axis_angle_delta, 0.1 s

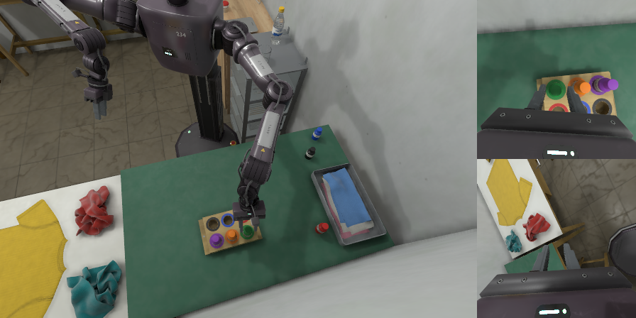R 433 -243 207, 49 -9 -87, -87 -11 -48, 28. L 686 458 104, 41 16 -90, 35 -94 0, 42. Base. Camera 875 441 996, -45 -10 -89, -27 96 3

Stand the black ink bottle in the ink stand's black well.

right position: 0.0 0.0 0.0
left position: 0.0 0.0 0.4; rotation: 0.27 0.93 0.24 0.1
base: 0.0 0.0 0.0
